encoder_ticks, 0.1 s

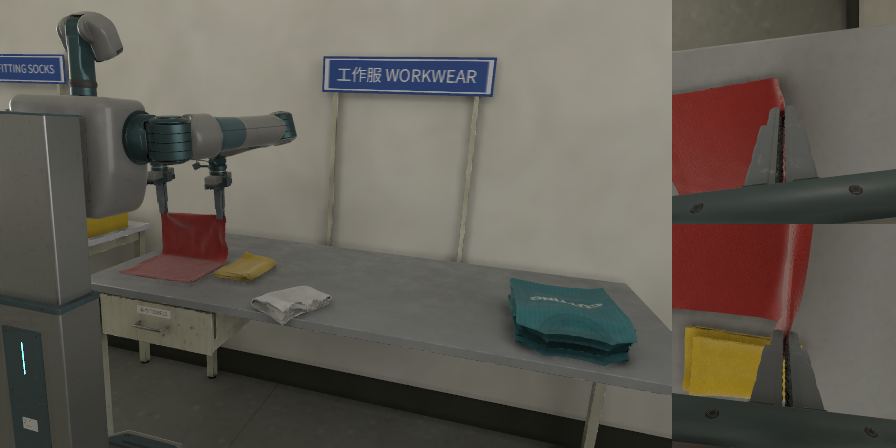R joints 96 20 -108 96 -91 72 -15, 634 -56 994, 10 0 -100, 100 1 10, 4. L joints 98 38 -110 103 87 -71 -24, 631 202 992, 10 0 -99, 99 1 10, 4. Torso joints 796. Base. Camera -934 -965 1375, 94 26 -22, 28 -96 5
3144,2279,818,3138,1007,2867,1877,4,3159,2476,792,3216,3037,1244,1776,4,796,0,0,2048

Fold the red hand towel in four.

3150,2292,806,3232,951,2857,1964,0,3161,2508,783,3312,2974,1251,1860,0,796,0,0,2048
